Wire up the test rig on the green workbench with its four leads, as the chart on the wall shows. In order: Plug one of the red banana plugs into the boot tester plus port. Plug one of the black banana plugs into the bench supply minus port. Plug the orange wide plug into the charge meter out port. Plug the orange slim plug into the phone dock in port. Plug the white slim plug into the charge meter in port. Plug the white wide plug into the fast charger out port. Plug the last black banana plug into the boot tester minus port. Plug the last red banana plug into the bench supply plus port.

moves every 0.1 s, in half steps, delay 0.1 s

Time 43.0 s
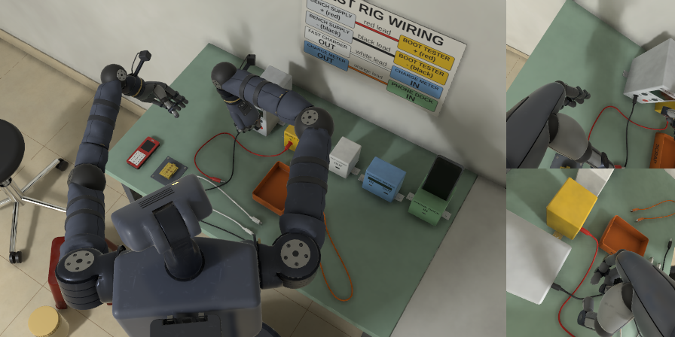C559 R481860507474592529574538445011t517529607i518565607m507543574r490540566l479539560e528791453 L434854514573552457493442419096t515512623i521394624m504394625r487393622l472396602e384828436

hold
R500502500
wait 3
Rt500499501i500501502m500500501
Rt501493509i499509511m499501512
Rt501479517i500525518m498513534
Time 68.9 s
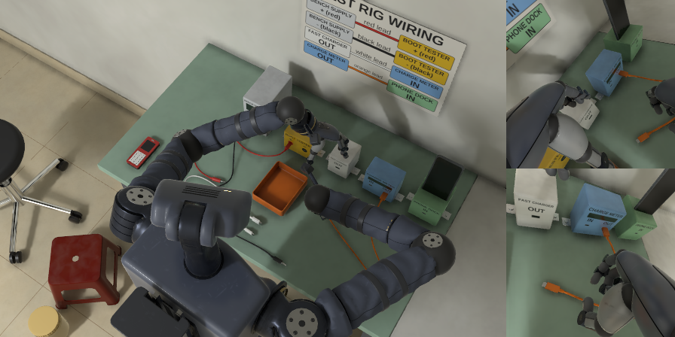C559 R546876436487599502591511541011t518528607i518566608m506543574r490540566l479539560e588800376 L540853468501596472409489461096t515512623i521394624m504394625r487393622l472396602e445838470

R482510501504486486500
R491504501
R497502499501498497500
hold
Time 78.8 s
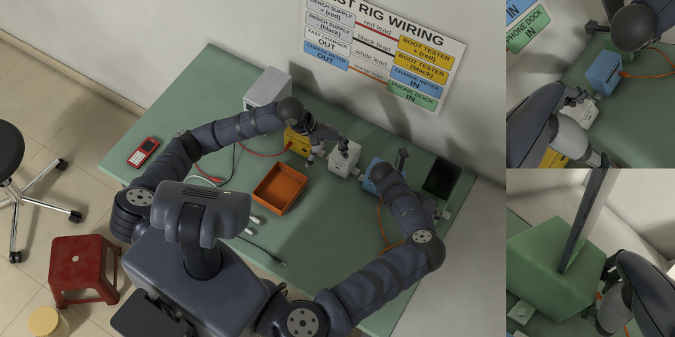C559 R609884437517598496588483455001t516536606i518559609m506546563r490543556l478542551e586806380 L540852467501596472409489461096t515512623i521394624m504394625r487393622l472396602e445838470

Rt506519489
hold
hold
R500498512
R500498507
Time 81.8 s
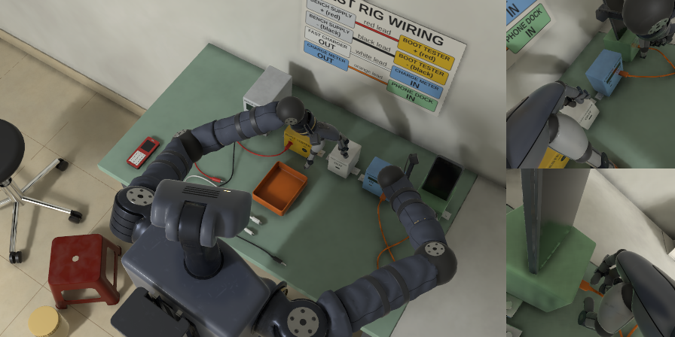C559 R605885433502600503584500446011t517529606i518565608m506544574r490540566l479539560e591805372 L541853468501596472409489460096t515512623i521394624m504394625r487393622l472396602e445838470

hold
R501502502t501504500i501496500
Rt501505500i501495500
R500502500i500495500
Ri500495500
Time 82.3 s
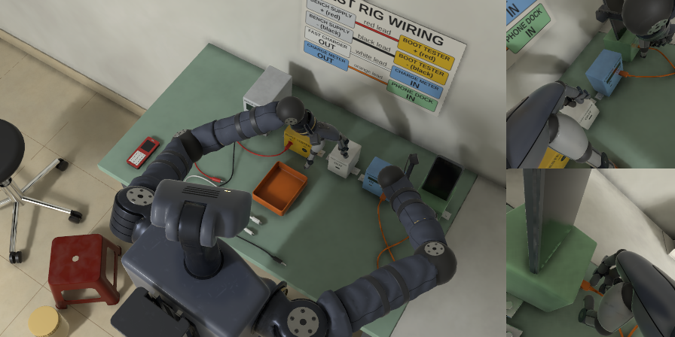C559 R605885433502600503584500446005t518532607i518561608m506544574r490540566l479539560e590805372 L541853468501596472409489460096t515512623i521394624m504394625r487393622l472396602e445838470

R500500500i500495500
Rt500502500i501495500
Rt500503500i500500499
Rt500503500i500501499
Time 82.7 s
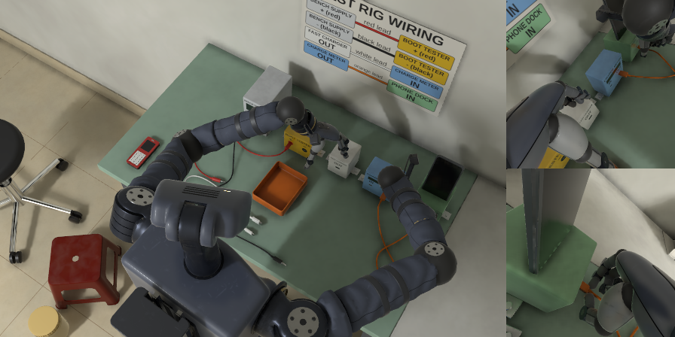C559 R606885433502600503584500446001t518534607i519557609m506544574r490540566l479539560e590805372 L541853467501596472409489461096t515512623i521394624m504394625r487393622l472396602e445838470

Rt500501498i500497498
R500500500t500499499i500498500
R499500498t500498500i500500501
R498502497t500497502i500502501
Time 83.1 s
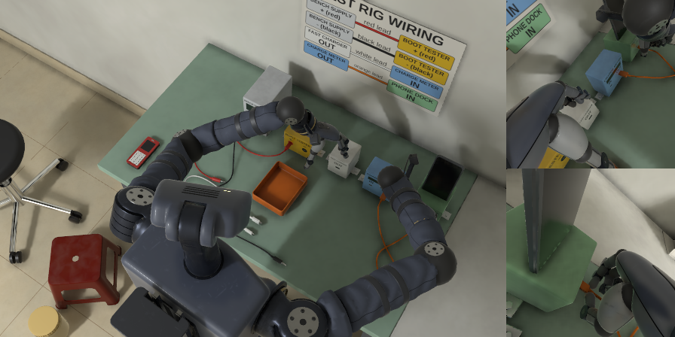C559 R605885433502600503584500446001t518535606i518557608m506544574r490540566l479539560e591805372 L541853468501596472409489461096t515512623i521394624m504394625r487393622l472396602e445838470

R498502497t500498501
Rt501500500i500503500
Rt500501499i500502499
Rt500505499i501494499
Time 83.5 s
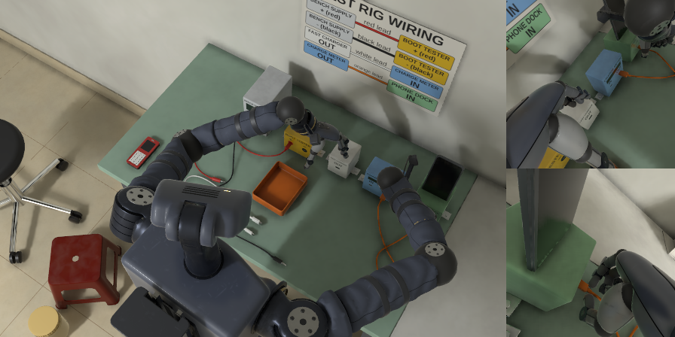C559 R605886432502600503584500446004t518533607i518560609m506544574r490540566l479539560e591806372 L541853468501596472409489460096t515512623i521394624m504394625r487393622l472396602e445838470

Rt499505500i500494500
Rt500504500i500495500
Ri500497499
Rt500501500i500500499
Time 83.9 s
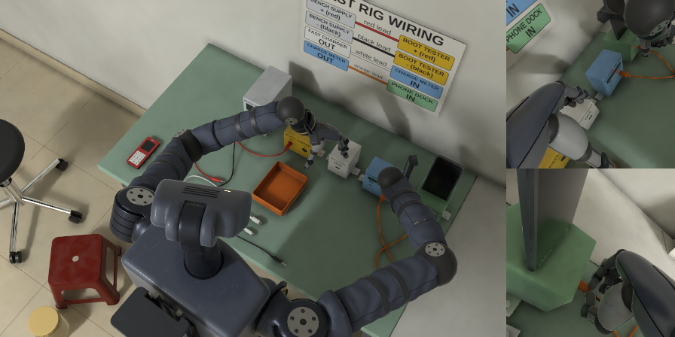C559 R605886432502600503584500446000t517538607i519555609m506544574r490540566l479539560e591806372 L541853468501596472409489460096t515512623i521394624m504394625r487393622l472396602e445838470

Rt500502500
Rt501501498i501495498
Rt501502498i501493498m500500498r500500498l500501498
Ri501494498m500500497r500500497l501500497
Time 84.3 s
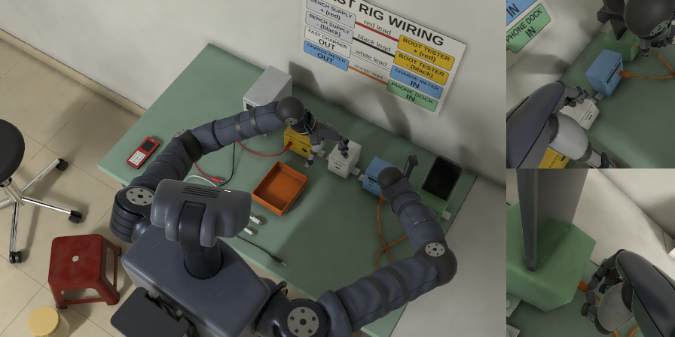C559 R605886432502600503584500446000t518538606i519554608m506544574r490540566l479539560e591806372 L541853468501596472409489460096t515512623i521394624m504394625r487393622l472396602e445838469

Rt500504498m500500497
Rt500506497i501495497m500500497r500500497l500500498
Ri501494497m500500497l500501498
Rt501507496i502493496m500500497r500500497
Rt501508496m500500497r500501498l500501498
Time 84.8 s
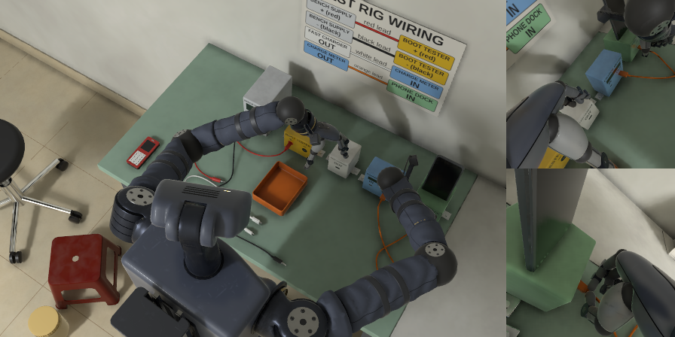C559 R605886432502600503584500446000t518537606i519553608m507544570r490540562l479539556e591806372 L541853468501596472409489461096t515512623i521394624m504394625r487393622l472396602e445838470

Rt501509495i502492495m500500497r500501498l500501498
Ri500491494
Ri499490493r499501499
Rt500510495i496489492
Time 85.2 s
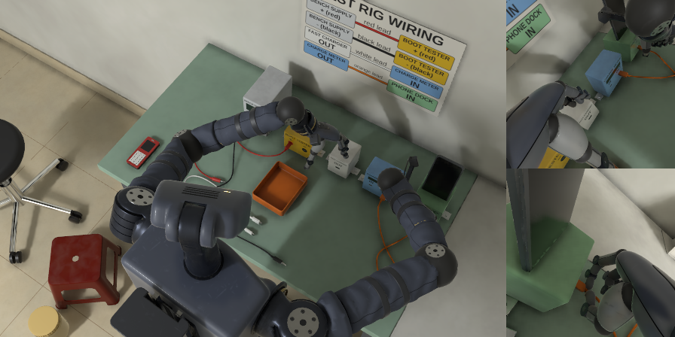C559 R605886431502600502584499445000t518538606i525553609m507544566r490541559l479541554e591806371 L541853467501596472409489461096t515512623i521394624m504394625r487393622l472396602e445838470

hold
R499496503t503511494i502488492m500500501
R499492503i502487491
R499492503t503512493
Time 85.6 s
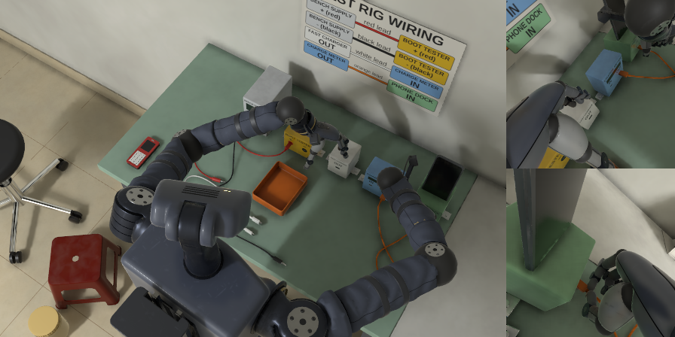C559 R605886432502600503584500446000t516538606i520553609m507544566r490542559l478541554e591806371 L540853468501596472409489460096t515512623i521394624m504394625r487393622l472396602e445838470

R500492504i503486491
R502492503t503513492i503486490
R502492503
R503494505t504515491i504484489m500501499 L500500500
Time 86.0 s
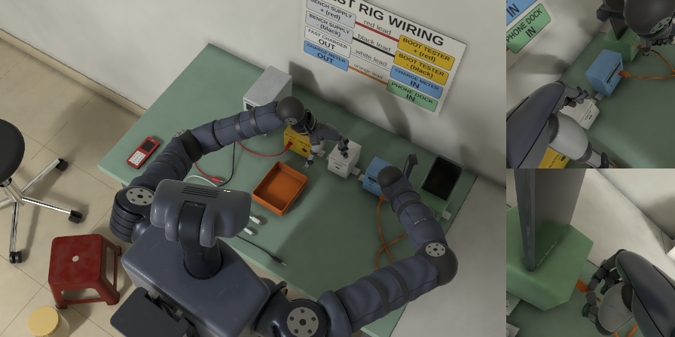C559 R605884432502600502584500446000t516538606i519553609m507544567r490542559l478541554e591805371 L540853468501596472409489460096t515512623i521394624m504394625r487393622l472396602e445838470

R502498508
Rt504516490i504483488r500500499l500500499
hold
R504498507t504518489i504482486m500500499r500501499
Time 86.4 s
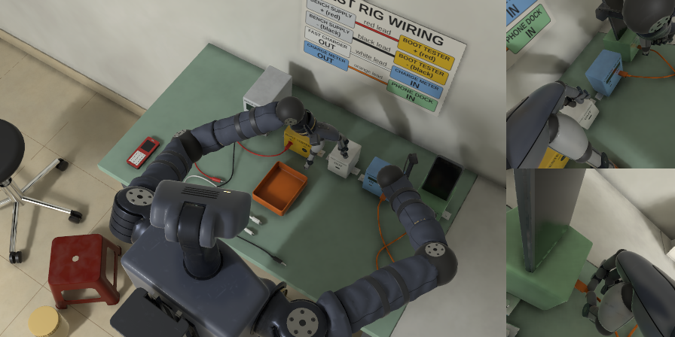C559 R605884432502600502584500446000t516538607i519553609m507545566r490542559l478541553e591805372 L540852467501596472409489461096t515512623i521394624m504394625r487393622l472396602e445838470

hold
Rt504519488i504481485r500501499
R505498509
R508498509t505520487i505480484m500500499l501501499
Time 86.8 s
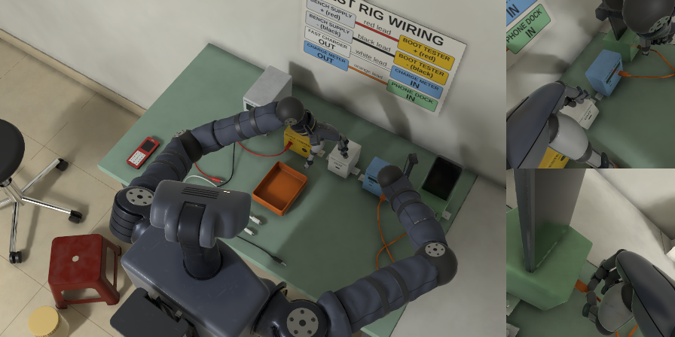C559 R605884432502600502584500446000t516539607i519553610m507545565r490543558l478541553e591805372 L540852467501596472409489461096t515512623i521394624m504394625r487393622l472396602e445838470

R509498511
R507498512t505520486i505479482m500500499r500500499
R508500514
R508500514t506521485i506478481m500500499l500500499
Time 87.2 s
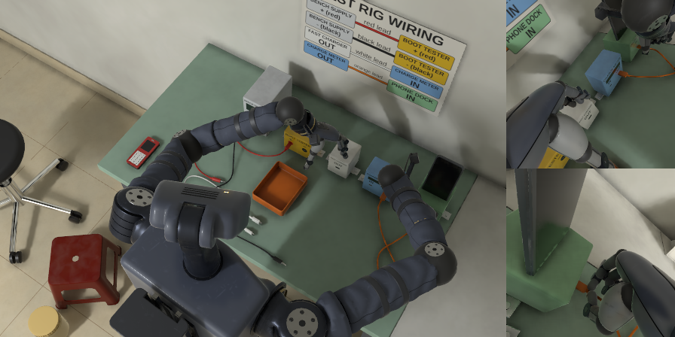C559 R605883432502600502584499446000t515539606i519553610m507545564r490543557l479542552e591805372 L540852467501596472409489461096t515512623i521394624m504394625r487393622l472396602e445838470

R507498517
hold
R507498512
hold
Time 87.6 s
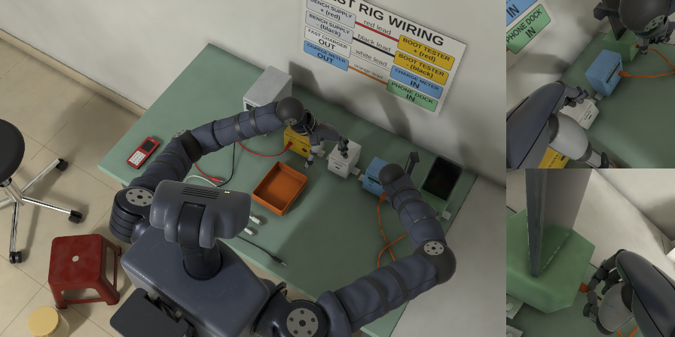C559 R606883433502600502584499446000t515539606i519553610m507545563r490543556l478542551e590805373 L540852467501596472409489461096t515512623i521394624m504394625r487393622l472396602e445838470

hold
hold
Lr500502500
Li501500500m501500500r500520501l501508504
Li502500500r501551487l503537506
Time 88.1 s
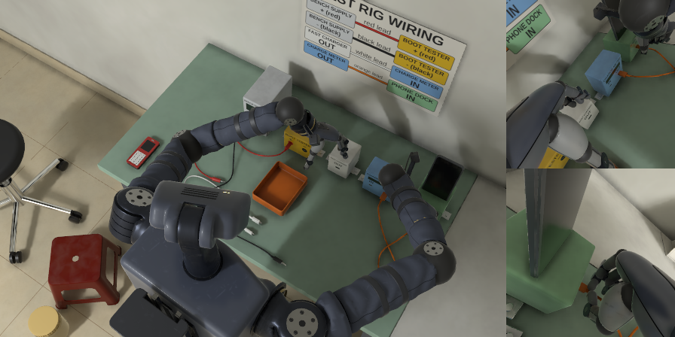C559 R606883433502600502584499446000t515539606i519553610m507545563r490543556l478542551e590805373 L540852467501596472409489460096t515512623i521394624m504394625r487395622l472396602e445838470

Li502500500m502500500r502562458l507561486
Lr502542447l506554460
Lr502516462l505527456
Lr501502486l501504474
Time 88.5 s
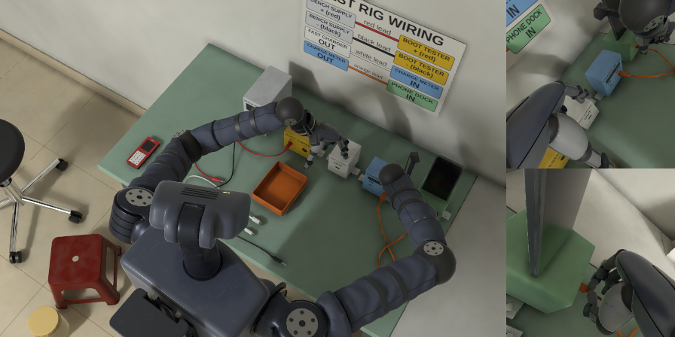C559 R606883433502600502584499446000t515539606i519553610m507545563r490543556l478542551e590805373 L540852467501596472409489460096t515512623i523394624m506394625r489460576l479461579e445838470

Lr500500498l500500491
Lt500496501i501507501m500504500r500499496l500499494
R503500510 Lt500488501i501515501m500512500
R500498504 Li500514501m500512500
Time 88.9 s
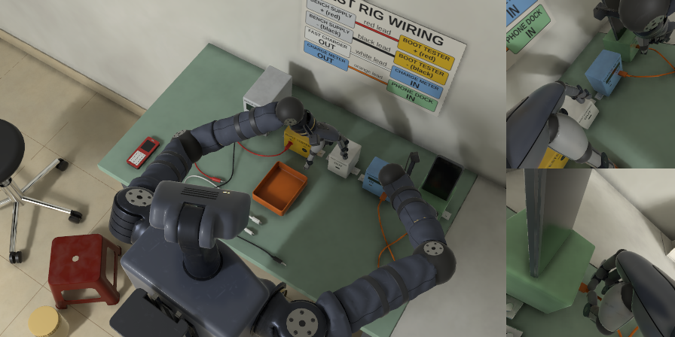C559 R606883433502600502584499446000t515539606i519553610m507545563r490543556l478542551e590805373 L540852467501596472409489460096t515510624i524399625m506396625r490460568l479461561e445838470

R498498501 Lt500487500i500511500m500512500
R497500499i505478482r500501499 Lt500488500i500511500m500512500
R496500498t504514491i503485488m500500502r500500502l500499501 Lt500487500i500511500m500512500
Rt503502498i501500495m500499507r500497504l500499503 Lt500487500i500511500m500512500
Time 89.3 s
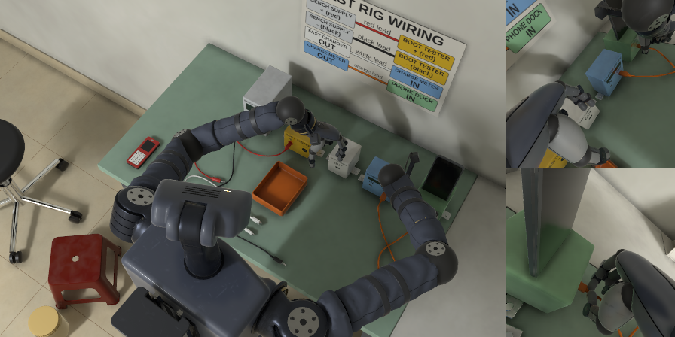C559 R606883433502600503584500446000t516539606i519553610m507545563r490543556l478542551e591804372 L540853468501596472409489460064t515493624i524416626m506413625r490460566l479461559e445838470

R499500498t502491501i499510498m500498508r500498506l501497506 Lt500488500i500512500m500512500
Rt501489502i498512498m499500506l501498507 Lt500490500i500512500m500512500
Rt500488502i498511500m499500505r500500503 Lt500491500i500512500m500512500
Rt500495500i499504500r500500502 Lt500491500i500506500m500507500
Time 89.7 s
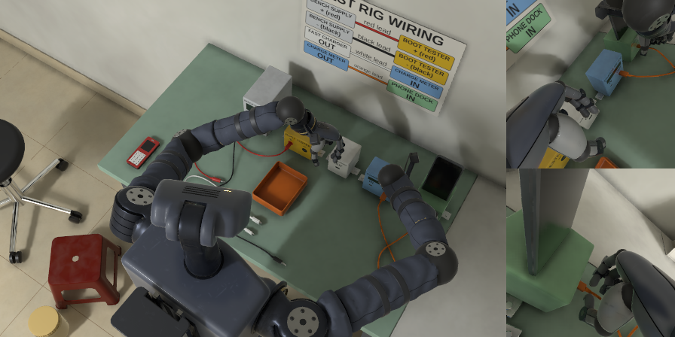C559 R605883433502600503584500446007t518531607i518563607m506543571r490541562l479539558e591804372 L540853468501596472409489460035t515479624i524431626m506428625r490460566l479461559e445838470

Rt500499499m500500502r500500502 L502500499t500492500i500504500m500505500
Rt500501499r500500502l500500501 Lt500497500m500504500
Rr500500502 Lm500501500
R498500501 L498498501t500494499i499504499m500504499r500500499l500500499
Lt500498500i500500499m500501500r499500500l500501500
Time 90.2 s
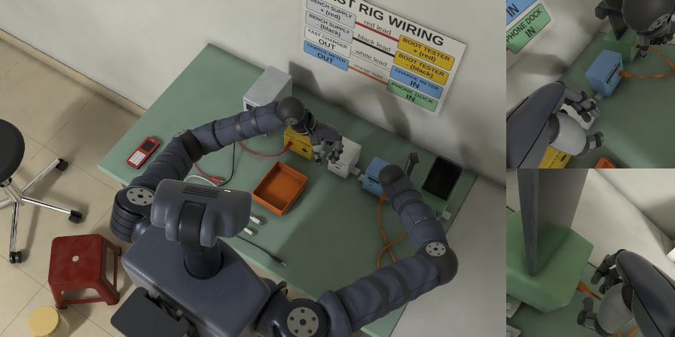C559 R605883433502600503584500446011t518529606i517566607m506543574r490541565l479539560e591804371 L541853467501596472409489460021t515472624i524436626m506435625r490460566l479461559e445838469

Li500499500r500500501
Lr500500501l500500501
R500496500
R500484500
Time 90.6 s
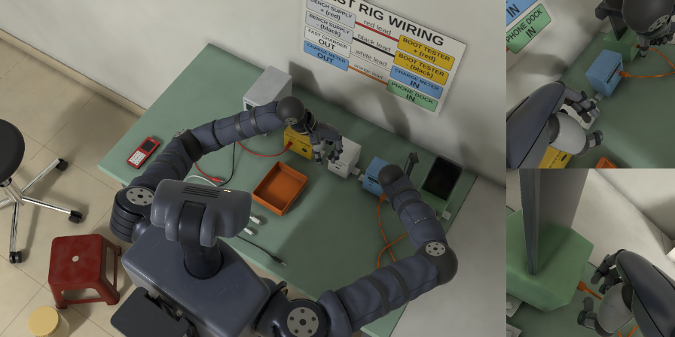C559 R605883433502600503584500446011t518529606i517566607m506543574r490541566l479539560e591804372 L541853468501596472409489461018t515470624i524436626m506437625r490460566l478461560e445838470

R499468498
R494450490502500499500
R486436480505500497500 L499500498
R481428472507500496500
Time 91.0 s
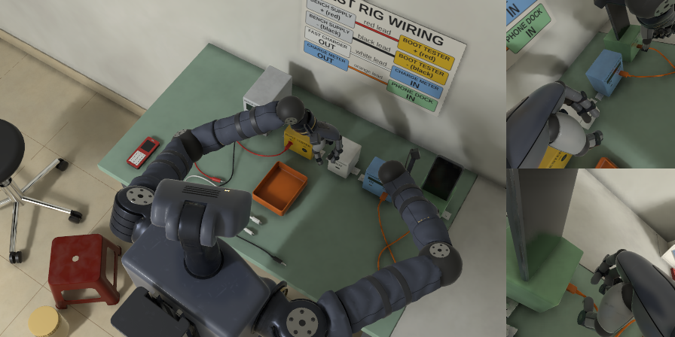C559 R604875431503600504584500446011t518529606i517566607m506543574r490541566l479539560e592801370 L541853468501596472409489461019t515470624i524436626m506437625r490460566l478461560e445838470

R479428468507500496500
R483442475505500497500
R490462483
R495482491500502500500
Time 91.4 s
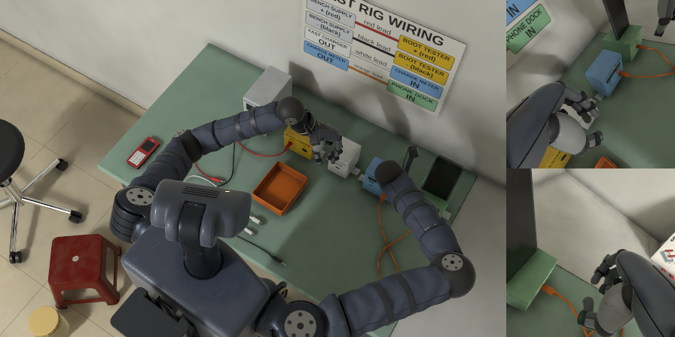C559 R601862426506599509584500446011t518529606i517566607m506543574r490541566l479539560e595794361 L540853467501596472409489461019t515470624i524436626m506437625r490460566l478461560e445838470

R498494497
R499500498500500500500
R500500500
hold
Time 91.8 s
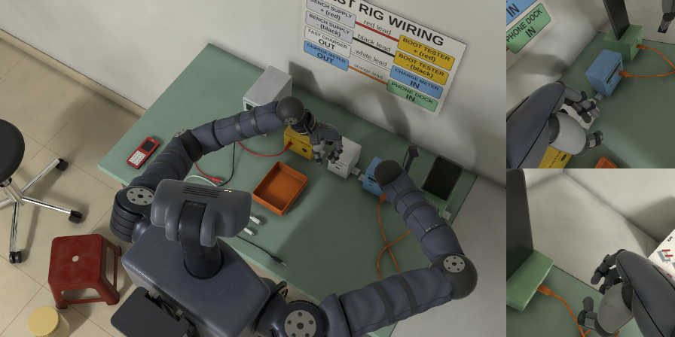C559 R600860425506599509584500446011t518529606i517566607m506543574r490541566l479539560e596792360 L540853468501596472409489460019t515470624i524436626m506437625r490460566l478461560e445838470

R500494500e498490501 L500494500e500494500
R500484500e500478500 L500484500e500482500
R498470501e500468500 L500470500e500470500
R499460498e500462500 L499460498e500462500
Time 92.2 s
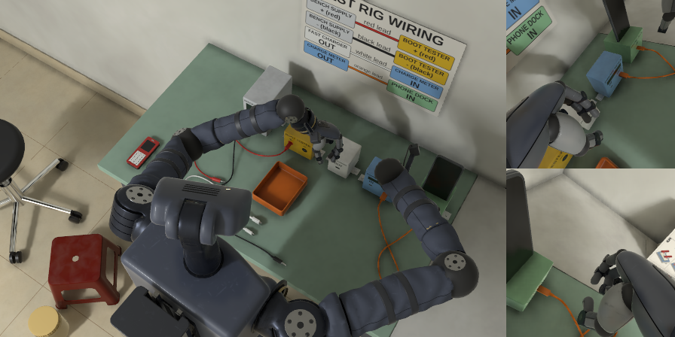C559 R600858425506599509584500446011t518529606i517566607m506543574r490541566l479539560e595790360 L541850468501596472409489461019t515470624i524436626m506437625r490460566l478461560e445837470

R499450498e501456497 L499450498e501456502
R500448500e501454497 L500448500e503454501
R500452500e500454500 L500452500e503454501
R500456500e500456500 L500456500e500456500
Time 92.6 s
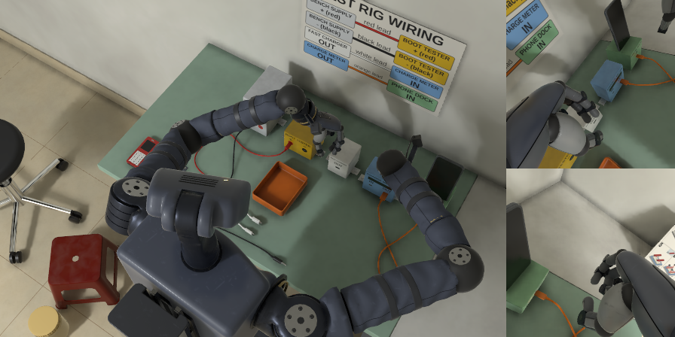C559 R600847425506599509584500446011t518529606i517566607m506543574r490541566l479539560e595781360 L541840467501596472409489460019t515470624i524436626m506437625r490460566l478461560e446828470

R500458500e500458500 L500458500e500458500
R500458500e500458500 L500458500e500458500
R500456500e500458500 L500456500e500458500
R500460500e500458500 L500460500e500458500
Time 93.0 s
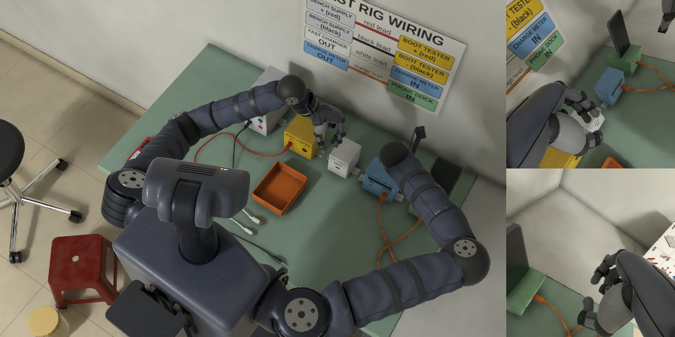C559 R600838425506599509584500446011t518529606i517566607m506543574r490541566l479539560e595772360 L541831467501596472409489460019t515470624i524436626m506437625r490460566l478461560e446818470

R500460500e500458500 L500460500e500460500
R500460500e500460500 L498460501e500460500
R500458500e500460500 L500458500e500460500
R499460498e500460500 L499460498e500460500
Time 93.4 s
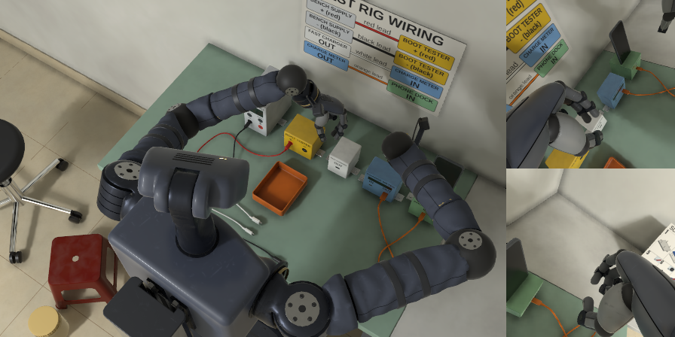C559 R600829425506599509584500446011t518529606i517566607m506543574r490541566l479539560e595763360 L541822468501596472409489460019t515470624i524436626m506437625r490460566l478461560e446810470

R500460500e500460500 L499460498e500460500
R500460500e500460500 L500460500e500460500
R498462501e500462500 L500462500e500460500
R498464501e500462500 L500464500e499462498
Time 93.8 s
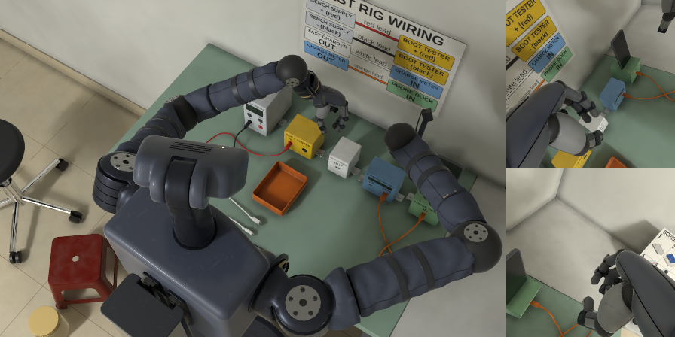C559 R600821425506599509584500446011t518529606i517566607m506543574r490541566l479539560e595754360 L541813468501596472409489460019t515470624i524436626m506437625r490460566l478461560e446801470

R500470500e500464500 L498470501e496464498
R500480500e500474500 L500480500e496474498
R499492498e500488500
hold
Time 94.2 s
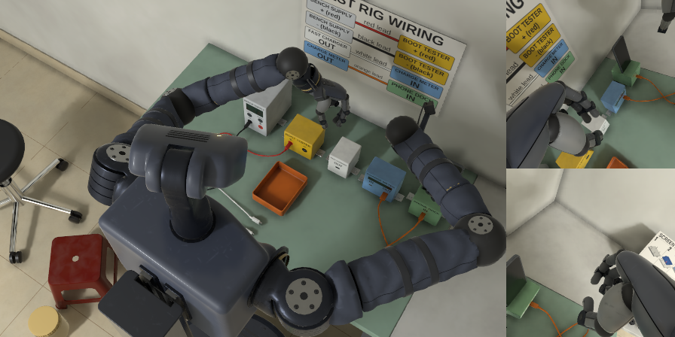C559 R600815425506599509584500446011t518529606i517566607m506543574r490541566l479539560e595747360 L540808467501596472409489461019t515470624i524436626m506437625r490460566l478461560e445793469

L500498500
hold
R500498500
B500500498
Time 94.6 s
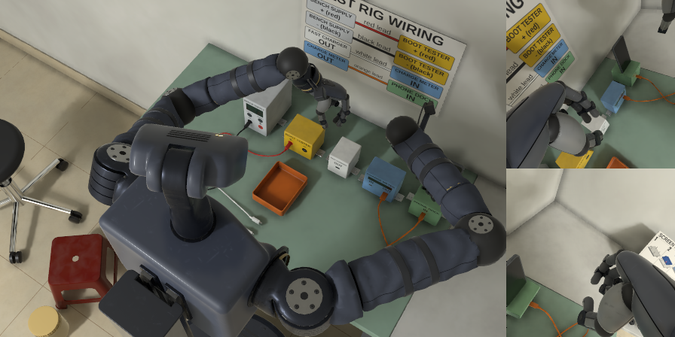C559 R600815425506599509584500446011t518529606i517566607m506543574r490541566l479539560e595747360 L541808468501596472409489461019t515470624i524436626m506437625r490460566l478461560e445794469

B498500491
B495500478
R502498496 B491500464
R502498492 L503498494 B488501451
